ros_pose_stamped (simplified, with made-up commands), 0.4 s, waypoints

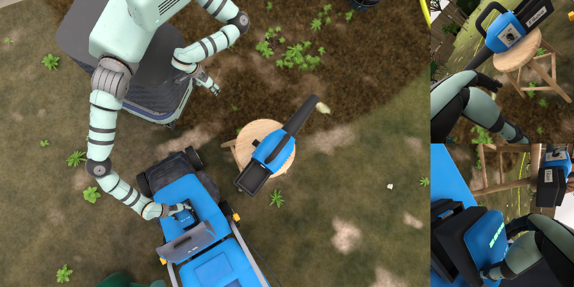R 537 -601 412, 50 -38 -78, 61 79 0, 62, tips 15 3 105, 19 77 105, 4 78 105. L 418 -38 595, 0 0 -100, -100 0 0, 81, tips 13 10 103, 18 -89 104, 3 -89 105. Camera 641 -420 1680, -8 16 -98, 92 40 -1
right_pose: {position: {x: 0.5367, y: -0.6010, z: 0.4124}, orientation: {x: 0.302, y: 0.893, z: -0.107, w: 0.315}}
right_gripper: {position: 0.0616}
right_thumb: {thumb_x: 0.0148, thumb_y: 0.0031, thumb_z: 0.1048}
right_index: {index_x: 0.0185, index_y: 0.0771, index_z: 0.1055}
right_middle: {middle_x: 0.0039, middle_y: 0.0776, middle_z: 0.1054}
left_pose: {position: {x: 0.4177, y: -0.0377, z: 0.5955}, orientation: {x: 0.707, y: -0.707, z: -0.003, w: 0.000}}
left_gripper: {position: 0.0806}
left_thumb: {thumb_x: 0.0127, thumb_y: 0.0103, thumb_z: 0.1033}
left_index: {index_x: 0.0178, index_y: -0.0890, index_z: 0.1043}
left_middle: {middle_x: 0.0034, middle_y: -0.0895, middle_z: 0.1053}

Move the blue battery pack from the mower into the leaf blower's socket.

right_pose: {position: {x: 0.5355, y: -0.6001, z: 0.4164}, orientation: {x: 0.302, y: 0.893, z: -0.107, w: 0.316}}
right_gripper: {position: 0.0465}
right_thumb: {thumb_x: 0.0145, thumb_y: 0.0403, thumb_z: 0.0978}
right_index: {index_x: 0.0177, index_y: 0.0532, index_z: 0.1035}
right_middle: {middle_x: 0.0040, middle_y: 0.0657, middle_z: 0.1044}
left_pose: {position: {x: 0.4173, y: -0.0374, z: 0.5954}, orientation: {x: 0.707, y: -0.707, z: -0.003, w: 0.001}}
